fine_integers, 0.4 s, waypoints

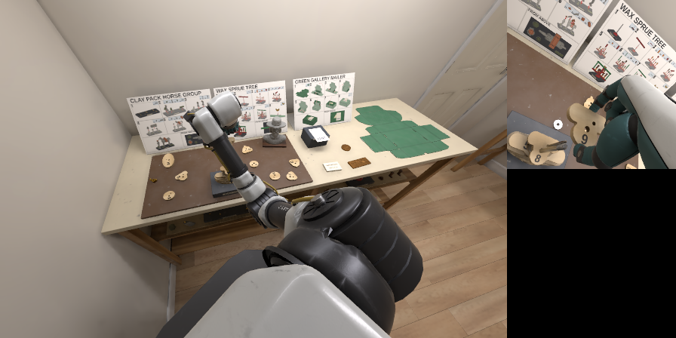R 477 -343 260, -1 0 -100, 81 -58 -1, 31, tips 15 15 124, 15 77 125, 6 45 63, -10 42 56, -22 41 51. Base. Head -45 50. Camera 46 -59 694, 45 -45 -77, -71 -71 0
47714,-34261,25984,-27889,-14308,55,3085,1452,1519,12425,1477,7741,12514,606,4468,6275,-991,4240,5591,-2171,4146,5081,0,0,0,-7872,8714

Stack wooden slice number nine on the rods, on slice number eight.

46308,-31791,25094,-28014,-14212,12,1565,1505,2779,12256,1594,6552,12331,607,4470,6267,-1042,4193,5653,-2133,4147,5079,-4,5,0,-7857,8716
